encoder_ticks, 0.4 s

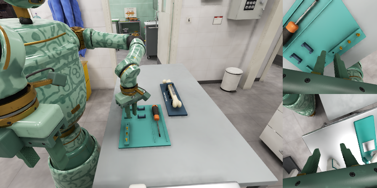R joints 122 67 -98 116 -118 123 -95, 410 -322 1101, 0 -1 -100, 98 21 0, 51. L joints 93 16 -95 98 117 -102 79, 439 23 932, -1 1 -100, -57 -82 -1, 21. Torso joints 321. Base. Camera 634 -413 1345, -26 80 -54, 95 29 -3
3435,2811,935,3369,705,3451,961,51,3107,2231,963,3164,3378,883,2950,21,321,0,0,2048

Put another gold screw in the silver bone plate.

3435,2812,935,3369,705,3450,961,51,3074,2170,955,3134,3337,900,2923,21,321,0,0,2048
